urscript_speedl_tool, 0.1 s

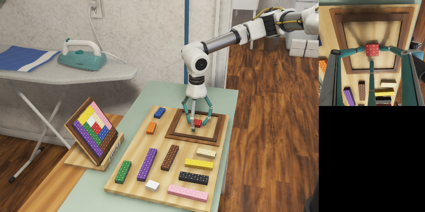R 125 758 1036, 1 100 0, 67 -1 -75, 55, tips 0 -34 200, 30 17 200, -29 16 199. Base. Camera 801, -2 54 84, 100 4 0

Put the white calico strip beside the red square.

speedl(in_tool([-0.004, 0.001, -0.028, 0.00, 0.00, 0.00]), a=5)
rq_move(173)
set_thumb([0.000, -0.009, 0.000])
set_index([0.000, 0.000, 0.000])
set_middle([0.000, 0.000, 0.000])
set_base([0.000, 0.000, 0.00])
